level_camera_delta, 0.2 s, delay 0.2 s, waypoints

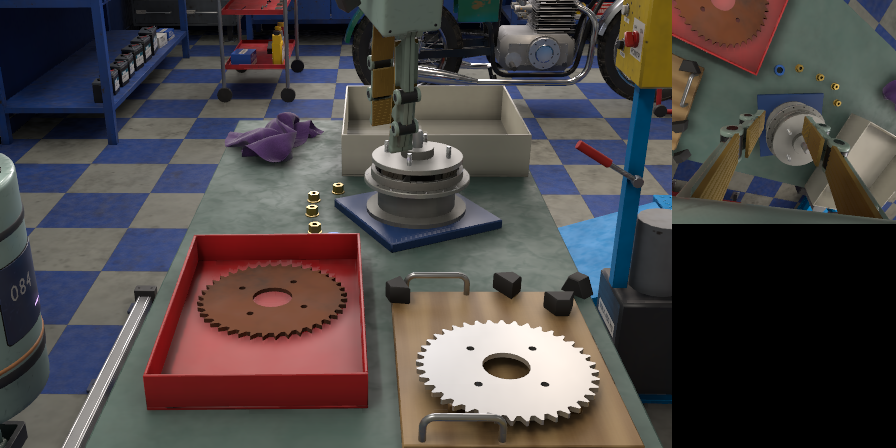R 75 370 1186, -1 97 24, -30 -23 92, 66. Camera 561, 0 41 91, 100 1 0

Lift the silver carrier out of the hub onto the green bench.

R544495584477487497500
